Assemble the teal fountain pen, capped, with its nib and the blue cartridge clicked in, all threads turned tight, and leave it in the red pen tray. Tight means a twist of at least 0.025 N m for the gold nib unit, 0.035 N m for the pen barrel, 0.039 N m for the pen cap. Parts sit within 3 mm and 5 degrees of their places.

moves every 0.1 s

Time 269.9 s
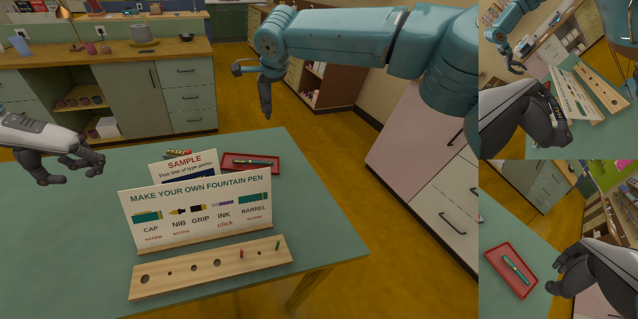C543 R521572377513599489500511599028t515525624i521568626m504568625e567518307 L427570311500600499405499468017t517476607i517431608m506457574e369541248 E494543

done
